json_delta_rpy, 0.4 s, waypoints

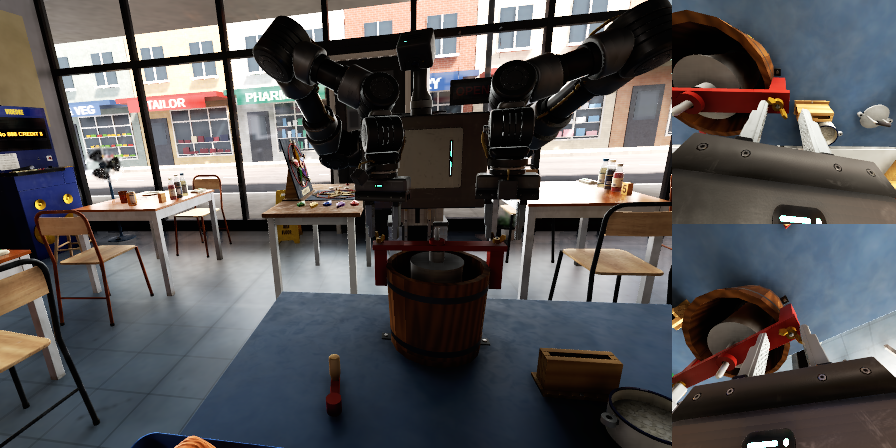R 428 -107 265, 0 0 -100, -28 -96 0, 44. L 433 137 265, 0 1 -100, 22 98 1, 44. Base. Camera 1150 -84 482, -95 -17 -26, -16 99 -5

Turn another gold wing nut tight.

{"right": {"position": {"x": -15.7, "y": 32.6, "z": 0.2}, "rotation": {"roll": -0.1, "pitch": 0.2, "yaw": 7.9}}, "left": {"position": {"x": -16.5, "y": 30.8, "z": 0.0}, "rotation": {"roll": -0.2, "pitch": 0.3, "yaw": 5.9}}, "base": {"forward": 0.1, "left": 0.0, "turn_left": 0.0}}
